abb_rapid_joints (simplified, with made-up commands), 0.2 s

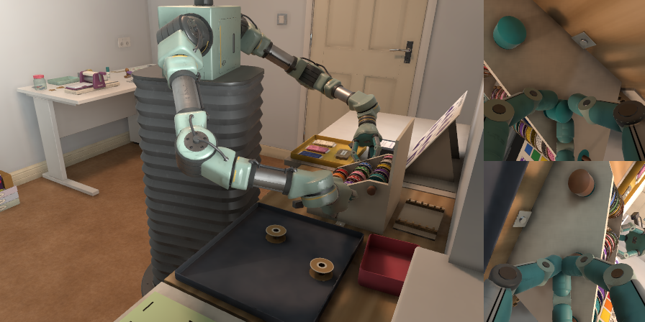R joints 30 47 -39 74 135 -73 -65, 518 -240 91, 21 83 -52, 12 50 86, 0, tips 0 -10 147, 7 1 144, -7 1 144. L joints 55 28 -72 68 123 -55 -85, 584 41 90, 12 -76 -64, 46 61 -64, 16, tips 0 13 145, 15 -7 146, -16 -8 146. Torso joints 411. Base. Camera 540 -1203 594, -28 88 -39, 95 31 1
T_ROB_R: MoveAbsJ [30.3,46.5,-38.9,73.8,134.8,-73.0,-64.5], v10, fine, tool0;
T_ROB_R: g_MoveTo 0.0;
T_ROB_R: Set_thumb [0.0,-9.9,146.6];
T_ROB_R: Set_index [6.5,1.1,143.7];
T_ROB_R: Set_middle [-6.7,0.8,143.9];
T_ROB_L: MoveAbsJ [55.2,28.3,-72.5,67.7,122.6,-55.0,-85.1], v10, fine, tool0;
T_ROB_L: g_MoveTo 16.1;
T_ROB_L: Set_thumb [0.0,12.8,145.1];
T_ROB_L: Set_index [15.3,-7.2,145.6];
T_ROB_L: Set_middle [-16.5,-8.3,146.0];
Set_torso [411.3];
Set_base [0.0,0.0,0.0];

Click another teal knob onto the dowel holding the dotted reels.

T_ROB_R: MoveAbsJ [30.4,46.1,-39.0,73.9,134.6,-72.8,-64.5], v20, fine, tool0;
T_ROB_R: Set_thumb [0.0,-6.0,144.5];
T_ROB_R: Set_index [4.4,3.2,143.8];
T_ROB_R: Set_middle [-5.4,3.6,144.6];
T_ROB_L: g_MoveTo 0.9;
T_ROB_L: Set_thumb [0.0,1.7,139.4];
T_ROB_L: Set_index [-2.6,1.0,135.2];
T_ROB_L: Set_middle [2.0,1.0,135.6];
